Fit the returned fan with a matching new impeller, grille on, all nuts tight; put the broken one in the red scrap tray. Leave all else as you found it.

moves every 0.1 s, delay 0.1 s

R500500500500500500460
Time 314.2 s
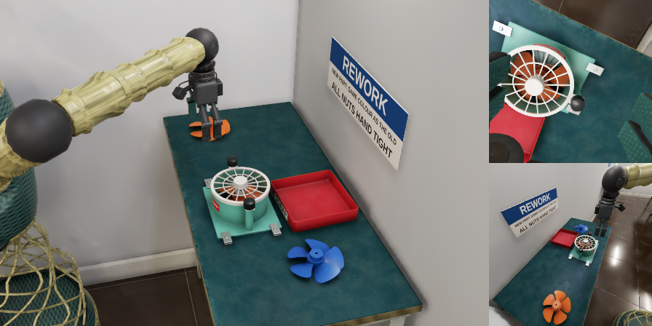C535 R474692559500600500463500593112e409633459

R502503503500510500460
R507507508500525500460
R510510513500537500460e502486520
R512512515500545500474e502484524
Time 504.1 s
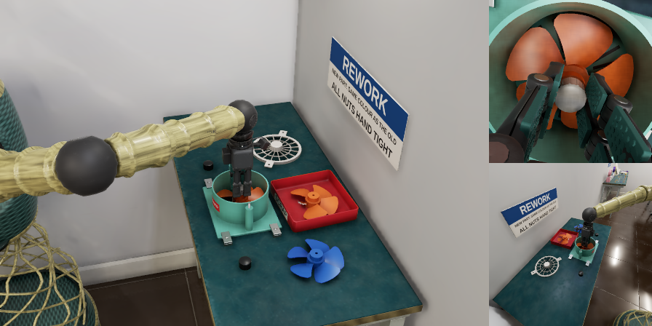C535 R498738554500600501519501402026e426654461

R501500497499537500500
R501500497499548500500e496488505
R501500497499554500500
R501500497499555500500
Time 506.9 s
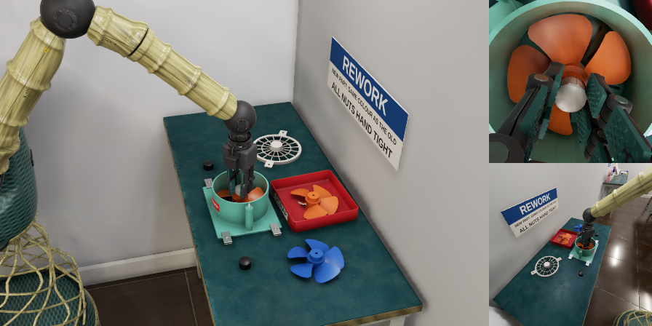C535 R498738553500600501580500440026e405606538

R501499499499530501500e498503526
R501499499499516501500
hold
R500500500500497500500
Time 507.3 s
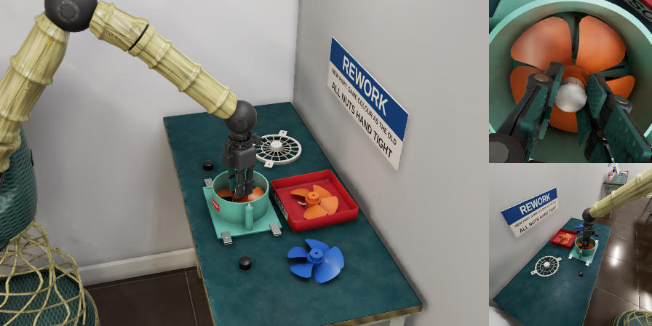C535 R498738553500600501554501416026e404607549

hold
hold
hold
hold
R500500500500508500500
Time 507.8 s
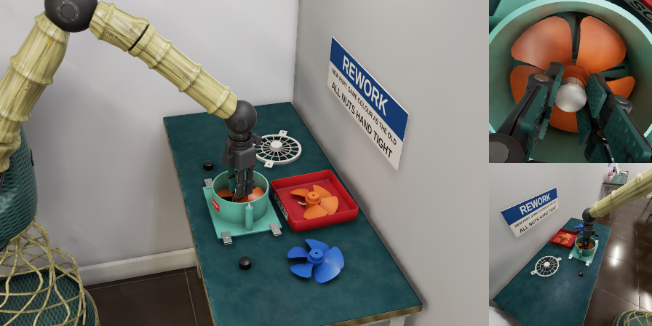C535 R498738553500600501556501417026e404607549

R500500500500517500500
R500500500500523500500
R500500500500523500500e495507533
R500500500500515500500
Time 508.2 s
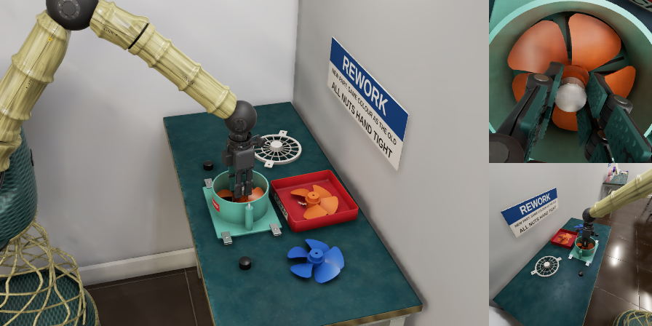C535 R498738553500600501536501407026e404607554

hold
R500500500
hold
R500500500500503500500e499501508
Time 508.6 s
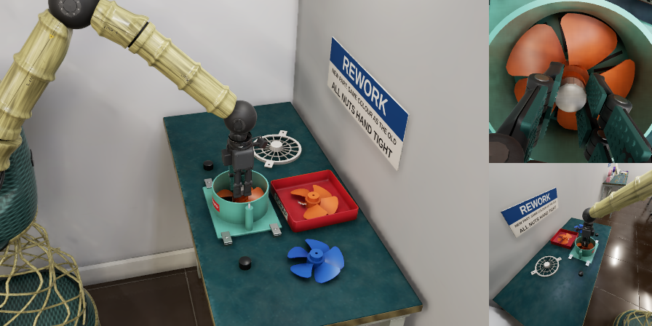C535 R498738553500600501529501404026e403609560

R500500500500508500500e498505520
R500500501500514500500e497508528
R500500501499518500500
R500500501499517500500
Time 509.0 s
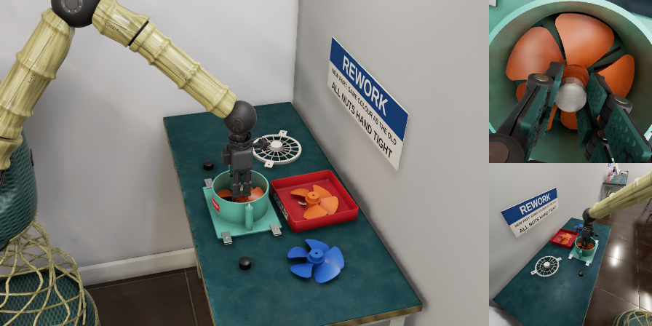C535 R498738553500600501518501402026e402610566

R500500501500512500500
hold
hold
R500500500
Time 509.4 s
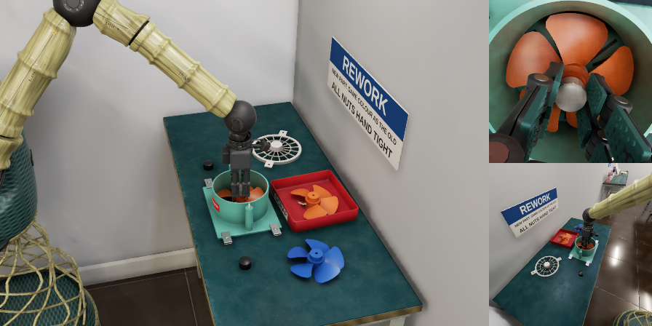C535 R498738553500600501506501400026e402612571

R500500500500502500524
hold
hold
hold
R500498500
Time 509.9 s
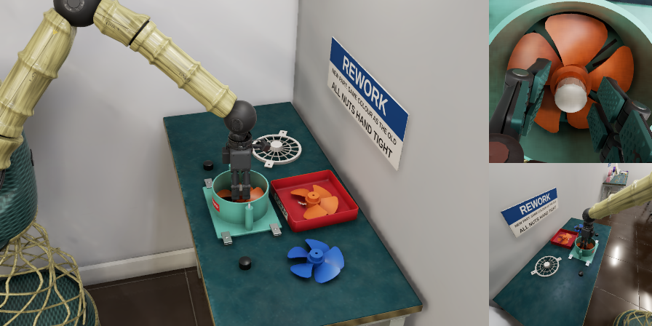C535 R498738553500600501505501400050e402612571

R500489500
R500478502499498500500
R504474509499491500500
R509478518499481500506
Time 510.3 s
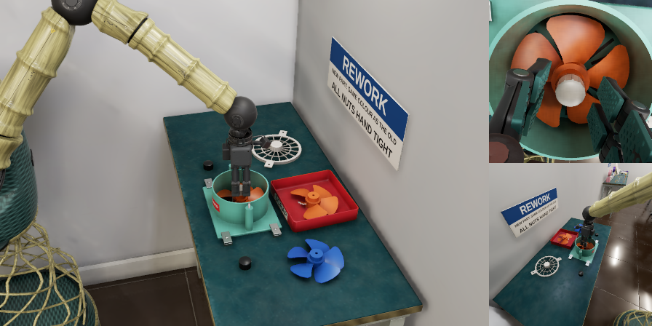C535 R498734553500600500506500400050e399611571

R517489529500466500500
R522498538500452501500
R524501541500446501500e521507477
R524503542501446500500e523509477
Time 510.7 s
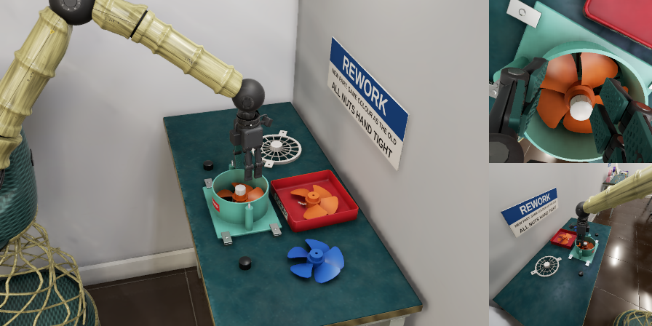C535 R505728564500600499551500414056e401610568

R523503542501446500500e525512479
R523505541501446500500
R523509541501446500500
R523512541501445500500
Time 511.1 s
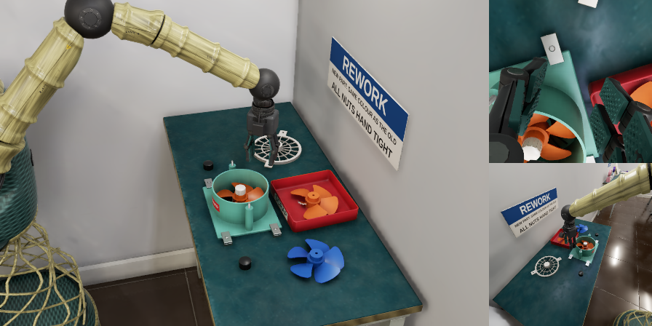C535 R515729582499600499598500478056e412616559

R522514540501446500500
R522516539501446500500
R522517539501446500500
R521517538501447500500e529537498
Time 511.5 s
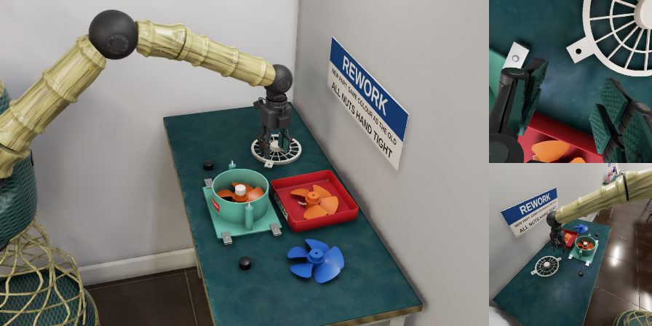C535 R525735600499600499583501556056e425628557

R517514531501457499500e523532499
R513510522501468499500
R506505512501483500500
R501502505501494500500
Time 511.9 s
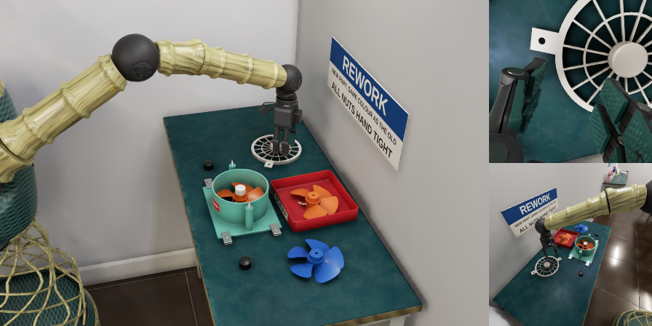C535 R533741613500600499532501595056e435643557

hold
hold
hold
hold
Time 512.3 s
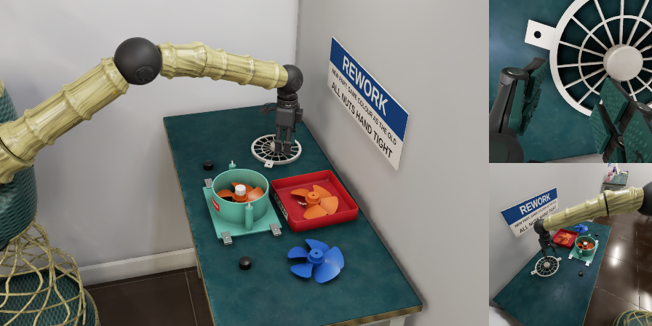C535 R533742614500600500526500596056e436644557

hold
hold
R500500499
hold
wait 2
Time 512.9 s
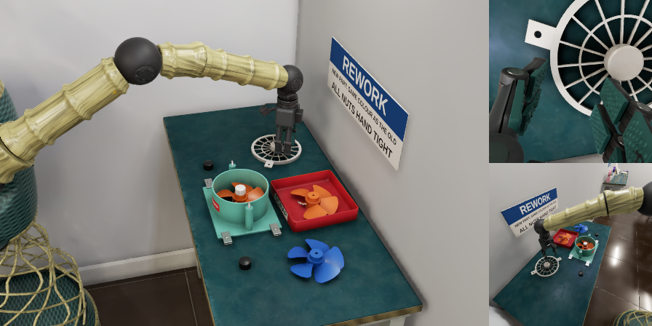C535 R533742614500600500526500596056e436644557

R497499508
R493499516
R489500526
R488500532500501499500
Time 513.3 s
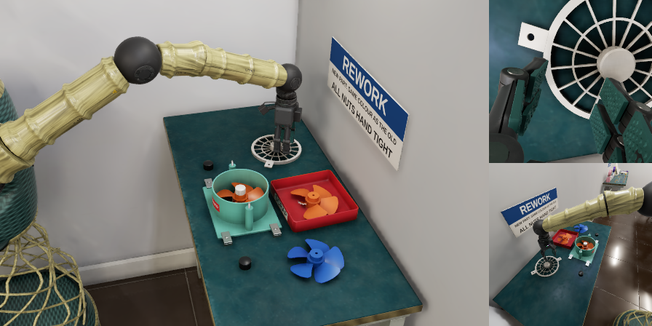C535 R532742617500600500527500596056e436644559

R489499528
R492499519
R496499510
hold
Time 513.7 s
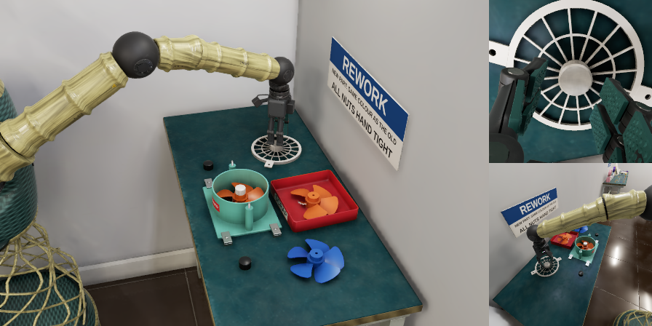C535 R528741628501600500527500596056e433644566

hold
hold
R500505500
R500510500
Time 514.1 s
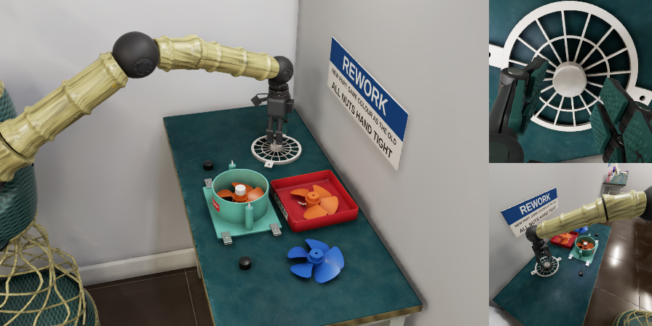C535 R528741629501600500527499596056e433644566

R500515500
R500515500500500500494
R500512500
R500509500
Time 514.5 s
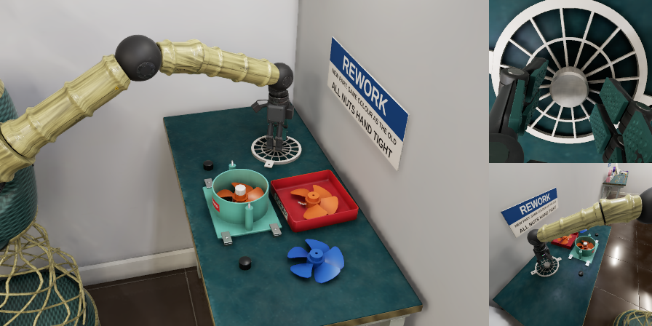C535 R528748629500600500527500596052e434646567

R500506500
R500503500
hold
R499500500500500500484
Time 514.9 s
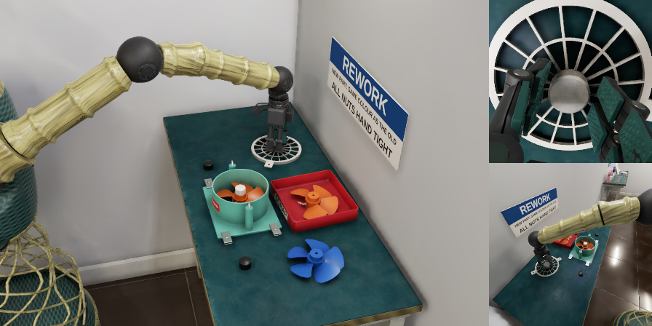C535 R528750629500600500527500596050e435648567

hold
hold
hold
R500498500
R500490499500501500496
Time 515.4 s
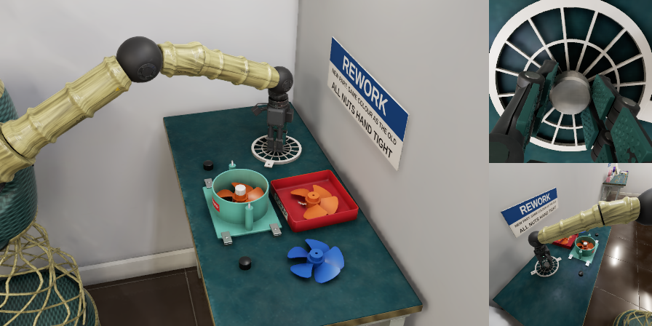C535 R528750629500600500527500596037e435647567

R498480496500500500500
R494471485500497500500
R490466474500494500500e491471473
R487466466500492501500e489468466
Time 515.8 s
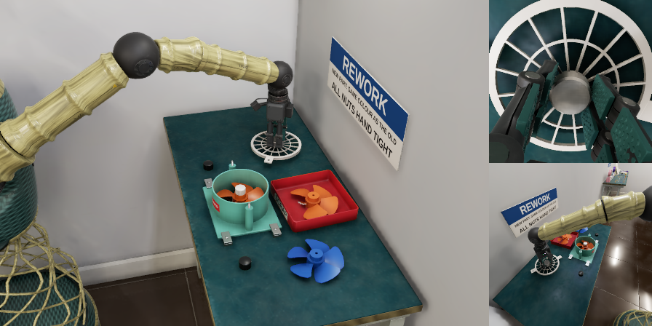C535 R527743626500600500526500597037e433642565

R485469463500491501500e487468464
R484471462499491500500e486469464
R484472460499491500500e485471463
R483476457500491501500
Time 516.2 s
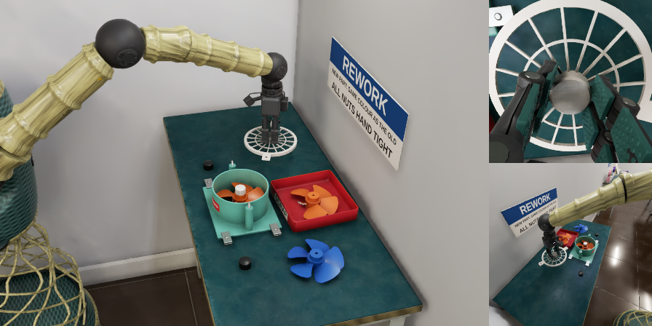C535 R521730611501600500514500599037e427628549

R483482455500491501500
R482488453499491501500
R482493453499491501500
R481497452500491500500
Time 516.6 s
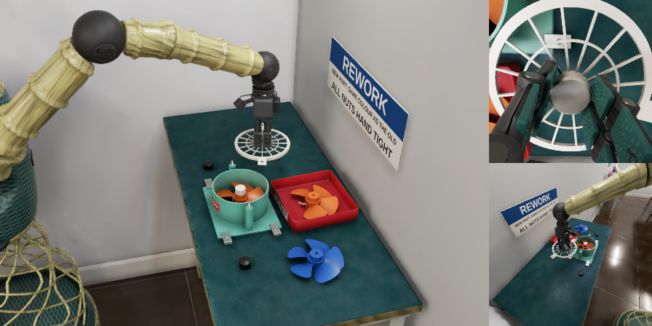C535 R513722592500600500500500600037e420618532

R481499452500491500500
R481499453500491501500e486491456
R482499453499491501500e486494456
R483499455499492500500e485495460
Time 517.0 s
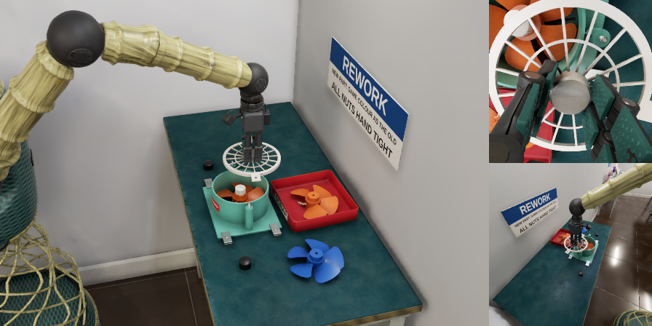C535 R505721571500600501487499599037e413612513

R484500460499492500500
R489503473
R494507485500497501500
R498506494
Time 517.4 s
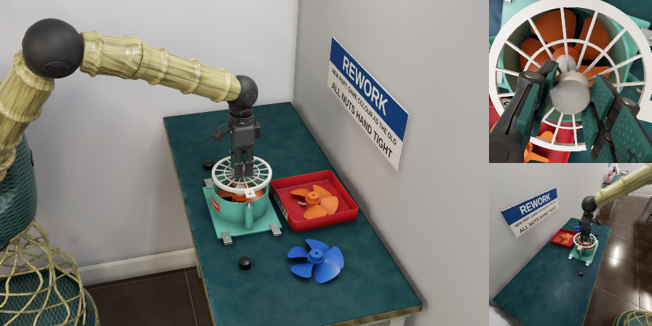C535 R499722555501600501476500597037e408610499

R499502498499500500500
hold
hold
R500499501
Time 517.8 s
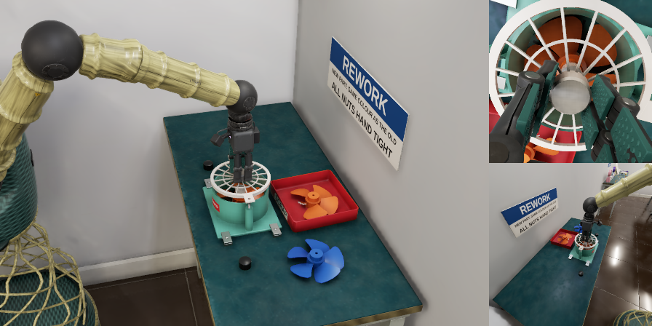C535 R498724553500600500475500597037e408611498

hold
R500500501
R500501501
R500503500
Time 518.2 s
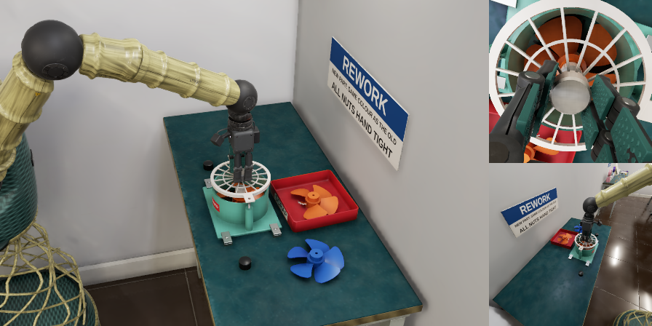C535 R498724553500600500475500597037e408611498

R500504500
R499504500
R499504501
R500505501
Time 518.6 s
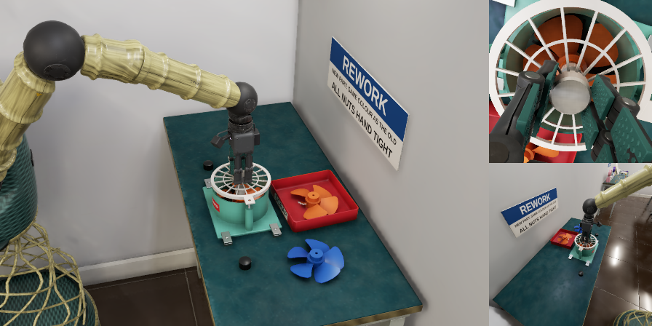C535 R498726553500600500475500597037e408611498

R500505500
R500505500500500500500
R500504501
R500503501
